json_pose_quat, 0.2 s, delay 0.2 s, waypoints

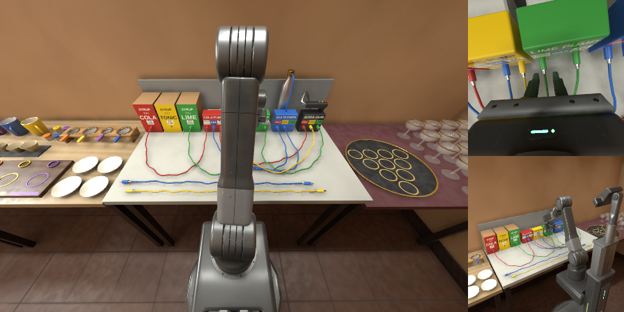R 653 -112 85, 42 -3 -91, -8 -100 0, 27. Base. Head 0 46. Camera -87 0 600, 70 0 -72, 0 -100 0
{"arm": {"position": [0.653, -0.112, 0.085], "rotation": [0.008, 0.976, -0.038, 0.216], "gripper": 0.027}, "base": [0.000, 0.000, 0.000], "head": [-0.003, 0.799]}

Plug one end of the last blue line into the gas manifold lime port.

{"arm": {"position": [0.588, -0.144, 0.105], "rotation": [0.039, 0.959, -0.184, 0.212]}, "base": [0.001, 0.000, 0.000]}
